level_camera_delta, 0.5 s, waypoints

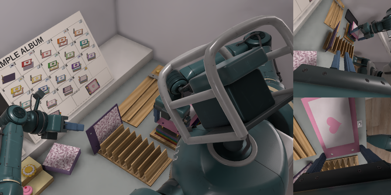R 86 957 826, -1 100 0, 81 1 -59, 104. L -210 853 730, 70 61 38, 71 -54 -45, 14. Base. Camera 1037, 0 70 71, 100 0 0

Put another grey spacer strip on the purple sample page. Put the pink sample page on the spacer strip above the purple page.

R499512499500500500492 L500500500500500500500 B500500500
